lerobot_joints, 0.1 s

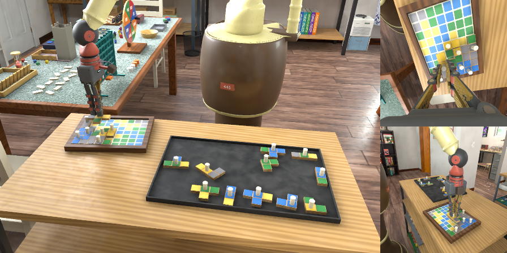R joints 33 42 27 73 1 37 46, 587 -361 93, 0 1 -100, 98 18 0, 11. Torso joints 383. Camera 1436 408 668, -78 -37 -51, -43 90 0
{"j1.pos": 33.1, "j2.pos": 42.4, "j3.pos": 27.3, "j4.pos": 73.0, "j5.pos": 0.6, "j6.pos": 37.3, "j7.pos": 46.0, "grip.pos": 9, "t1.pos": 382.9}

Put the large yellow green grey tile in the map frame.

{"j1.pos": 33.4, "j2.pos": 42.6, "j3.pos": 27.3, "j4.pos": 72.7, "j5.pos": 0.4, "j6.pos": 37.0, "j7.pos": 46.7, "grip.pos": 0, "t1.pos": 382.9}
